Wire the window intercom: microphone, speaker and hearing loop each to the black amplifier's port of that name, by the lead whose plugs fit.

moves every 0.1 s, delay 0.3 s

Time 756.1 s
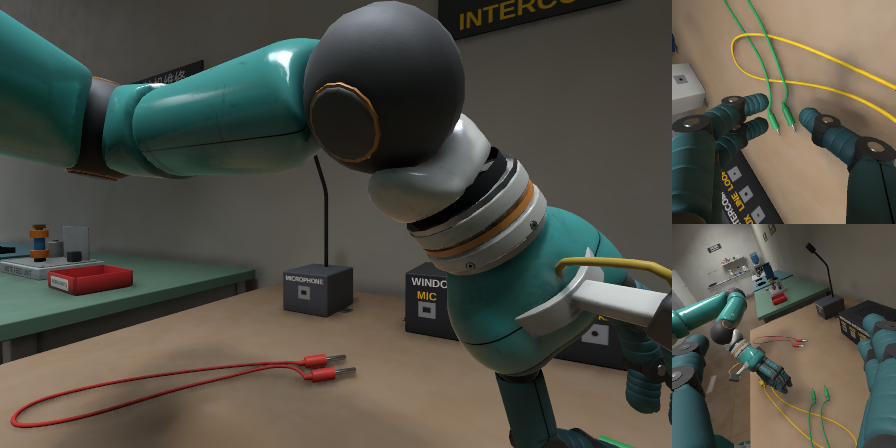C502 R594465284424507564563529572126t500425646i512574647m488574647e618518202 L542531296562578513425563480026t500522645i512479647m488479647e445478330 E529502

L477500495492476514500e514471496
L477498496494476513500e514472494
L477497497496477512500e511473494
L478495498498478511500e511476493
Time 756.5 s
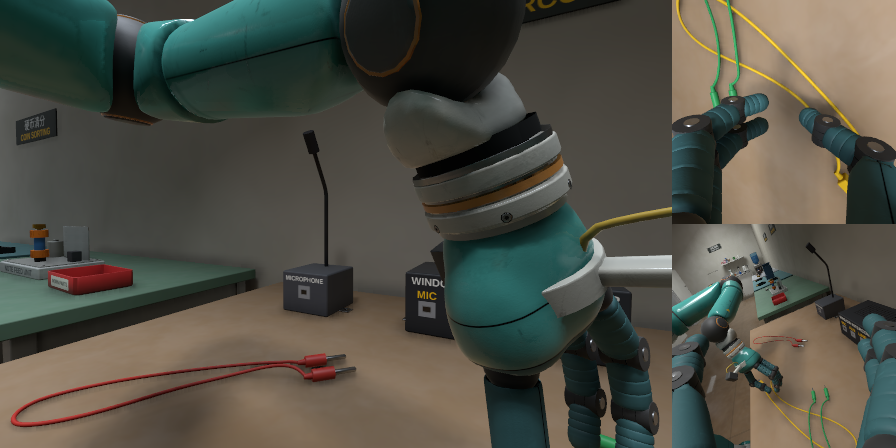C502 R594465284424507564563529572126t500425646i512574647m488574647e618518202 L533533292538592513427538443026t500522645i512479647m488479647e453465330 E529502

L479494499499479511500e510478493
L480494500500481510500e508480493
L482493499501482508500e507481493
L484493499501484507500e506483493
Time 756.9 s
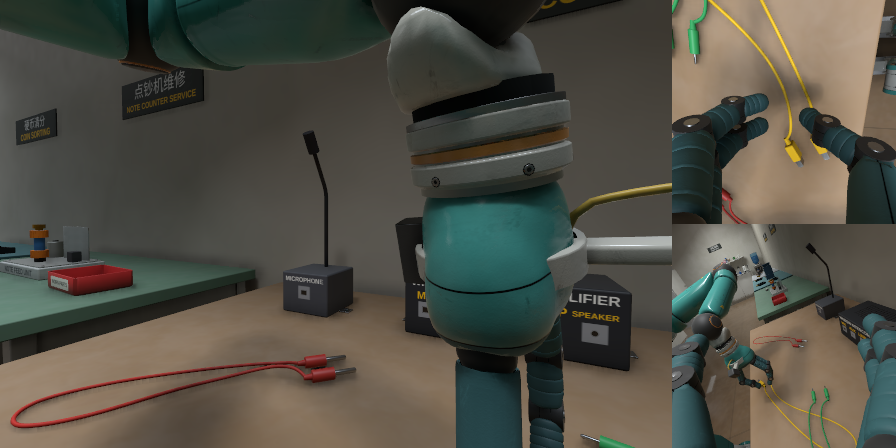C502 R594465284424507564563529572126t500425646i512574647m488574647e618518202 L522532291516597516447522418026t500522645i512479647m488479647e458454327 E529502

L486494499501486507500e506487494
L488493500502488506500e505487495
L490494500502490504500e503489496
L491496500502491503500e502492497
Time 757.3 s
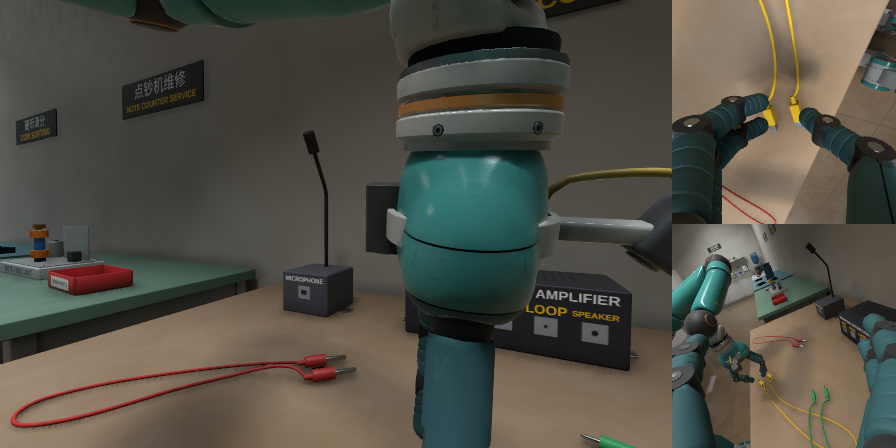C502 R594465284424507564563529572126t500425646i512574647m488574647e618518202 L515529291501598519466518408026t500522645i512479647m488479647e460446324 E529502

L493496500501493503500e502494497
L496498500501496502500e501495497
hold
hold
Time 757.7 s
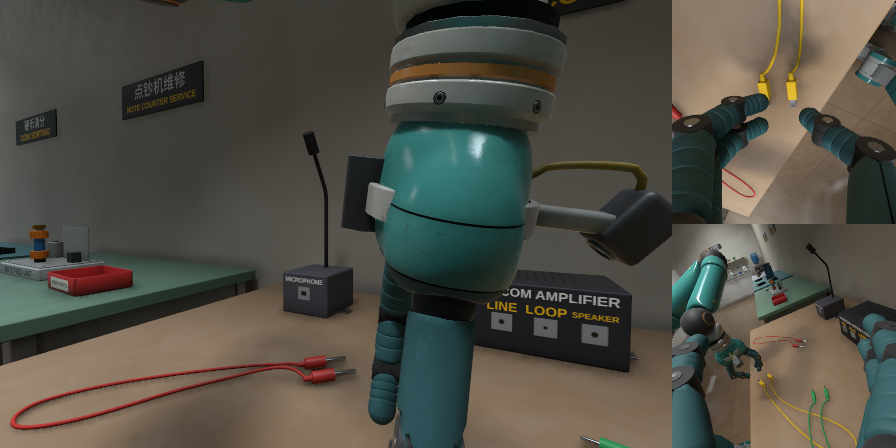C502 R594466284424507564563529572126t500425646i512574647m488574647e618518201 L509527291490597521483519403026t500522645i512479647m488479647e462441322 E529502

L500498500500500500500
hold
L500501500
hold
